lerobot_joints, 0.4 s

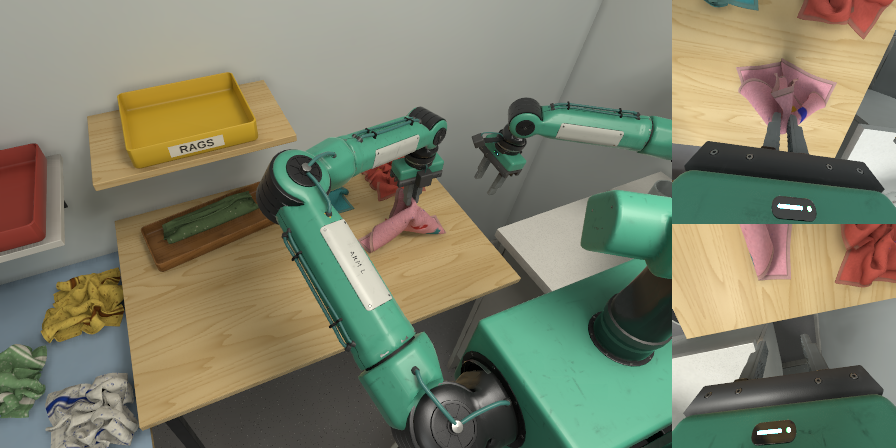R joints 101 52 -97 106 97 -80 -37, 586 -240 129, 9 14 -99, 100 0 9, 50. L joints 113 13 -109 89 113 -78 68, 583 -11 157, 0 0 -100, -2 -100 0, 11. Torso joints 626. Base. Camera -59 458 921, 62 -26 -74, -38 -92 1
{"right_j1.pos": 101.5, "right_j2.pos": 52.2, "right_j3.pos": -97.2, "right_j4.pos": 106.3, "right_j5.pos": 97.4, "right_j6.pos": -80.3, "right_j7.pos": -36.9, "right_grip.pos": 45, "left_j1.pos": 113.4, "left_j2.pos": 13.4, "left_j3.pos": -108.9, "left_j4.pos": 89.4, "left_j5.pos": 113.1, "left_j6.pos": -78.2, "left_j7.pos": 68.4, "left_grip.pos": 10, "t1.pos": 626.4, "forward.pos": 0.0, "left.pos": 0.0, "turn_left.pos": 0.0}

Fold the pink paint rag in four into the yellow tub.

{"right_j1.pos": 101.5, "right_j2.pos": 52.2, "right_j3.pos": -97.2, "right_j4.pos": 106.3, "right_j5.pos": 97.4, "right_j6.pos": -80.3, "right_j7.pos": -36.9, "right_grip.pos": 45, "left_j1.pos": 113.3, "left_j2.pos": 13.7, "left_j3.pos": -109.0, "left_j4.pos": 90.7, "left_j5.pos": 112.8, "left_j6.pos": -77.6, "left_j7.pos": 69.4, "left_grip.pos": 6, "t1.pos": 626.3, "forward.pos": 0.1, "left.pos": 0.2, "turn_left.pos": 0.0}
